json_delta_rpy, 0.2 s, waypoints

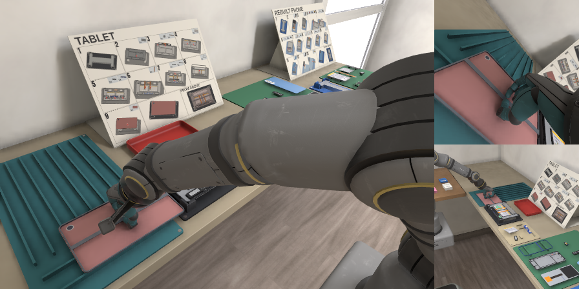R 507 217 858, 0 0 -100, 100 0 0, 0, tips 15 30 87, 16 48 87, 6 37 59. Base. Camera 127 355 1303, 58 -58 -57, -69 -72 4

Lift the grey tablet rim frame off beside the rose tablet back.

{"arm": {"position": {"x": 0.1, "y": -1.0, "z": -1.0}, "rotation": {"roll": -0.1, "pitch": 0.1, "yaw": 0.0}, "grip": 0.01, "thumb": {"thumb_x": 0.4, "thumb_y": -0.5, "thumb_z": 1.5}, "index": {"index_x": -0.7, "index_y": 0.5, "index_z": 1.6}, "middle": {"middle_x": 0.0, "middle_y": 0.0, "middle_z": -1.7}}, "base": {"forward": 0.0, "left": -0.1, "turn_left": 0.0}}
